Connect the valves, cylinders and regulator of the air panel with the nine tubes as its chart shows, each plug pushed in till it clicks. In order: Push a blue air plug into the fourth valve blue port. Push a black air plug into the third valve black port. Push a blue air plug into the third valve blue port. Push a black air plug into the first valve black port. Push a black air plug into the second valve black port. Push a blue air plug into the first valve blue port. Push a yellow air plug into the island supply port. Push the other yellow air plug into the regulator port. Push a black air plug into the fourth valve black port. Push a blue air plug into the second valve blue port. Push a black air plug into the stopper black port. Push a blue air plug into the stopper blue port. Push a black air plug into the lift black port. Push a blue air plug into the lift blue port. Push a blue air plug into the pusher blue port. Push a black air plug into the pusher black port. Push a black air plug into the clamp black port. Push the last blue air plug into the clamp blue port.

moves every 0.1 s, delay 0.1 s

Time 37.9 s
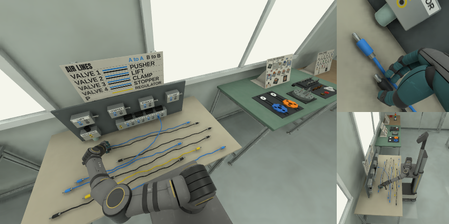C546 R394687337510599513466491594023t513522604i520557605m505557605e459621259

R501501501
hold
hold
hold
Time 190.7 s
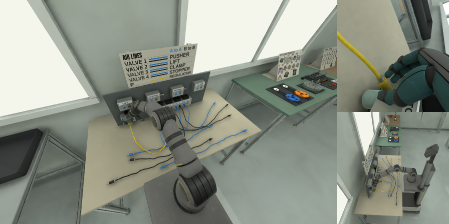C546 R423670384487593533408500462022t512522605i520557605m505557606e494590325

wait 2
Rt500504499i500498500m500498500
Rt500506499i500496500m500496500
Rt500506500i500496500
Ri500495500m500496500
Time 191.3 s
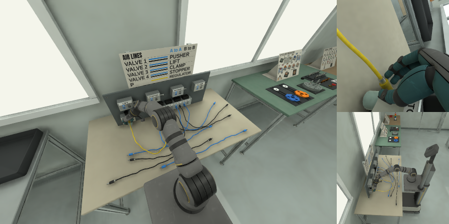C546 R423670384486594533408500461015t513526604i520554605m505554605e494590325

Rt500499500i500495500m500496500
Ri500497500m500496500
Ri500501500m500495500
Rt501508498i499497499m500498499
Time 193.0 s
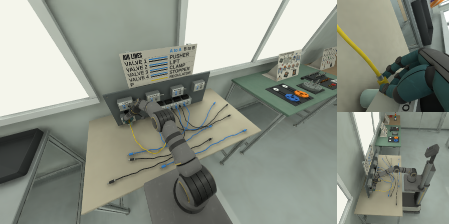C546 R423669387484594531410499456006t516531603i523551605m503549605e493594327

R500502499501504500500
hold
hold
hold
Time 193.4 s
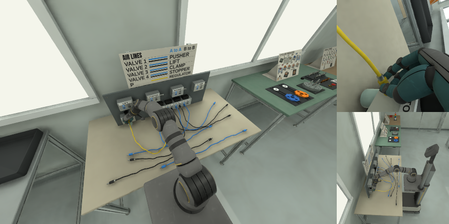C546 R423669386485594532409500459006t515532603i520552606m503550605e493592326

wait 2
Rt501514494i499491497m501492496
Rt501500500i500499500m500499500
Rt500499500i500501500m500501500
Rt500499500i499502500m499502500
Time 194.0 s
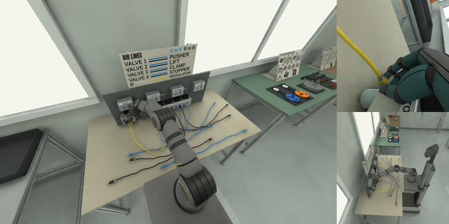C546 R423670386486594532409500460010t516529604i520553606m503550605e493592326

Rt499499500i499502500m500503500
Rt499498499i500502499m500504500
Rt500497499i500504499m500505500
Rt500497500i500502500m499504500
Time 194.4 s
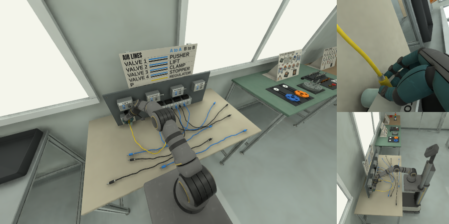C546 R423670386486594532409500460015t515527603i520556605m503554605e493592326

Rm499502500
Rt500499500
R501499499500501500500
R502500497500502500500m500501501
R502500496500503500500
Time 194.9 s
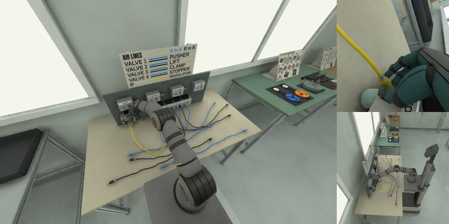C546 R423670385486594532408500460018t515525603i520557606m502556605e493591326

Rt499499501m501500501
Rt499498501m502499500
Rt498498501
Rm502500500
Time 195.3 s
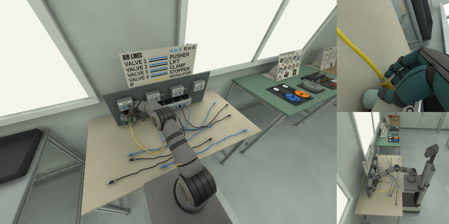C546 R423670385487594533407500462020t514524604i520557606m504556606e494590325

hold
R501499500
Rt499504501i500494500m500494500
hold
Rt500504500i500493499m500494499
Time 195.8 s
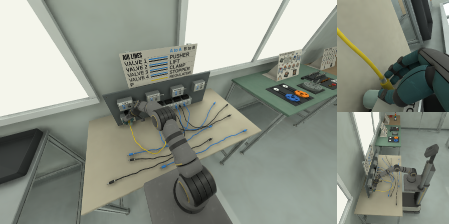C546 R423670385487594533407500462013t512526605i520552606m505552606e494590325

Rt500506499i500493499m500499499
Rt500503499i500498499m500498499
Rt501513496i499494498m500493497
Rt503524490i497488495m499487494
Rt504532484i497483493m499483492
R500499502500499500500m499484492
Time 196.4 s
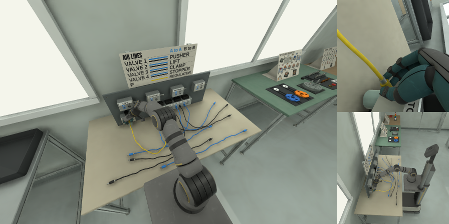C546 R424670385487594533407500462008t512529604i520551605m505550605e494590325

R500499506500498500500i497483493
R500500510500496500500
R500500513500496500500
R500500514500496500500
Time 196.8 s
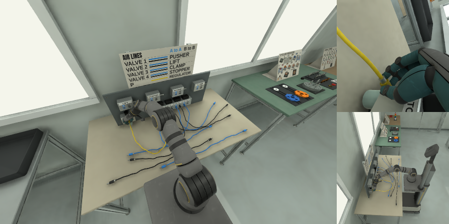C546 R423670386486594532409500459007t514530604i523549605m506550605e493593327

hold
R500500509501501500500
R500501504502504501500
R500501501502505501500
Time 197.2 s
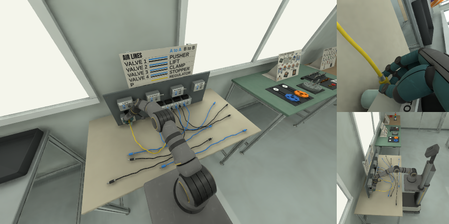C546 R423670387485594531410500457007t516531604i524551606m506550605e493594327

R500501501
hold
hold
R500501503500501500500t503529484i493484493
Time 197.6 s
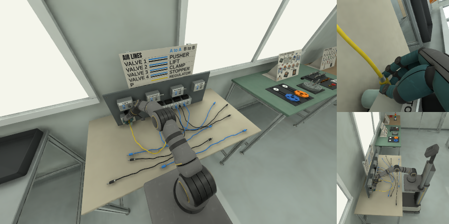C546 R423670386485594532408500460007t515531604i524550606m506550605e493592326

hold
hold
Rt501516494i499491497m499492496
Rt499500500i503499500m500499500
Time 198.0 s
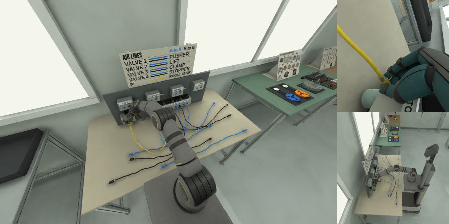C546 R423670386486594532408500460008t515530604i520552606m506550605e493591326

Rt500499500i503500500m500501500
Rt499499500i501501500m500501500
Rt500499500i500502500m500502500
Rt500498500i500502500m500502500
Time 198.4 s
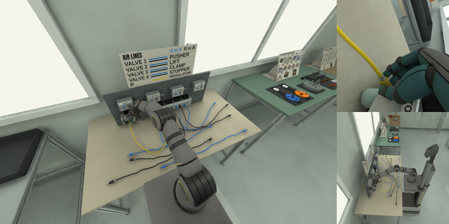C546 R423670386486594532408500460013t515528604i523554606m506553606e494592326

Rt499493500i499506499m500506500
Rt498494500i498504499m499506499
Ri498502499m499503499
Rm499500500
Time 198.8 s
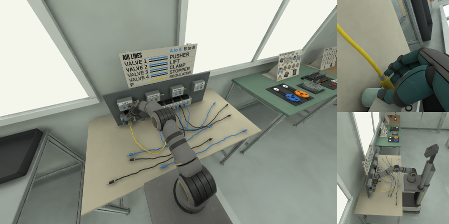C546 R423670386486594532408500461023t513522604i521558605m505558605e494592326

R501497499
R501495498
R503489493e500486494
R506482487
R512475479500501500500
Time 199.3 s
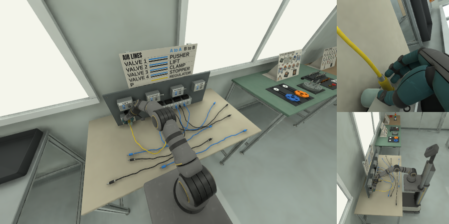C546 R423668385486593532408500460023t513522604i521557605m505557605e494589324

R518470473500503500500
R530471472500507500500
R543477476500511500500
R557484482499515501500
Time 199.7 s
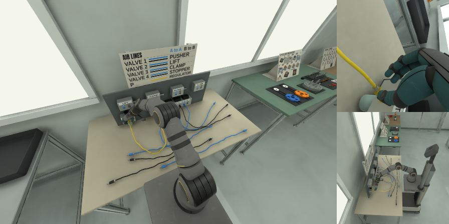C546 R429660378487593534407500464023t513522604i521557605m505557605e500574319

R569491487499518501500
R575496489499520501500
R579499489499520501500
R580500489499521501500e535474474
